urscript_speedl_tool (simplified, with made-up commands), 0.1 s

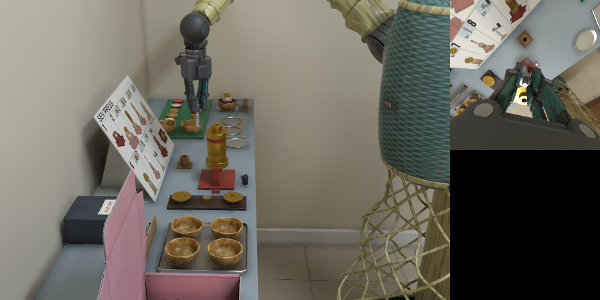R -89 501 1503, 0 100 1, 87 0 49, 19. Base. Camera 735, 0 40 92, 100 1 0

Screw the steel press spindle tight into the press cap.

speedl(in_tool([-0.099, 0.000, -0.101, 0.00, -0.03, -2.12]), a=5)
rq_move(230)
set_base([0.000, 0.000, 0.00])
